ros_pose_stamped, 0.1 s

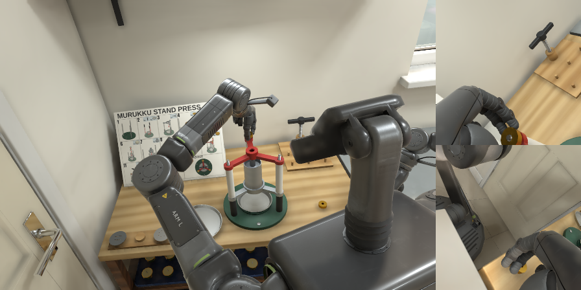R 262 -337 58, 0 0 -100, -18 98 0, 44, tips 15 17 124, 23 76 125, 6 76 125, -10 40 66, -21 39 59. L 582 -49 245, 0 1 -100, -82 58 0, 20, tips 14 -30 124, 24 -64 125, 6 -65 125, -9 -40 61, -21 -39 55. Base. Camera -173 287 794, 78 -23 -58, -36 -93 -11
right_pose: {position: {x: 0.2620, y: -0.3373, z: 0.0581}, orientation: {x: 0.089, y: -0.996, z: -0.002, w: 0.001}}
right_gripper: {position: 0.0440}
right_thumb: {thumb_x: 0.0150, thumb_y: 0.0171, thumb_z: 0.1240}
right_index: {index_x: 0.0235, index_y: 0.0763, index_z: 0.1253}
right_middle: {middle_x: 0.0064, middle_y: 0.0758, middle_z: 0.1254}
right_ring: {ring_x: -0.0096, ring_y: 0.0403, ring_z: 0.0660}
right_little: {little_x: -0.0212, little_y: 0.0392, little_z: 0.0594}
left_pose: {position: {x: 0.5819, y: -0.0490, z: 0.2452}, orientation: {x: -0.460, y: 0.888, z: 0.002, w: 0.001}}
left_gripper: {position: 0.0197}
left_thumb: {thumb_x: 0.0145, thumb_y: -0.0298, thumb_z: 0.1237}
left_index: {index_x: 0.0242, index_y: -0.0638, index_z: 0.1253}
left_middle: {middle_x: 0.0058, middle_y: -0.0652, middle_z: 0.1247}
left_ring: {ring_x: -0.0095, ring_y: -0.0399, ring_z: 0.0613}
left_little: {little_x: -0.0206, little_y: -0.0392, little_z: 0.0554}
base: {forward: 0.0000, left: 0.0000, turn_left: 0.000}

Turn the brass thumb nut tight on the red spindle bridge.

right_pose: {position: {x: 0.2619, y: -0.3379, z: 0.0575}, orientation: {x: 0.089, y: -0.996, z: -0.003, w: 0.001}}
right_gripper: {position: 0.0441}
right_thumb: {thumb_x: 0.0150, thumb_y: 0.0167, thumb_z: 0.1242}
right_index: {index_x: 0.0235, index_y: 0.0758, index_z: 0.1253}
right_middle: {middle_x: 0.0063, middle_y: 0.0758, middle_z: 0.1253}
right_ring: {ring_x: -0.0101, ring_y: 0.0402, ring_z: 0.0660}
right_little: {little_x: -0.0211, little_y: 0.0389, little_z: 0.0591}
left_pose: {position: {x: 0.5833, y: -0.0492, z: 0.2451}, orientation: {x: -0.243, y: 0.970, z: 0.001, w: 0.001}}
left_gripper: {position: 0.0049}
left_thumb: {thumb_x: 0.0123, thumb_y: -0.0494, thumb_z: 0.1167}
left_index: {index_x: 0.0222, index_y: -0.0549, index_z: 0.1223}
left_middle: {middle_x: 0.0058, middle_y: -0.0552, middle_z: 0.1207}
left_ring: {ring_x: -0.0095, ring_y: -0.0400, ring_z: 0.0591}
left_little: {little_x: -0.0206, little_y: -0.0391, little_z: 0.0539}
base: {forward: -0.0001, left: -0.0001, turn_left: 0.001}
